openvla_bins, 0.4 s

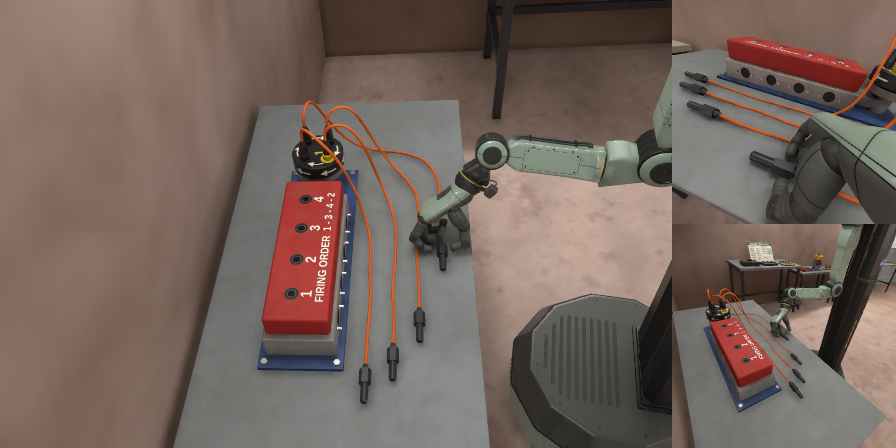R 247 66 1477, 13 91 39, -98 7 18, 23, tips 22 27 129, 22 86 131, 8 53 90, -14 48 80. Camera 1969, -9 -68 -73

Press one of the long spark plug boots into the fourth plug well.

129 131 131 128 128 128 45 128 129 128 128 126 128 128 128 128 128 128 128
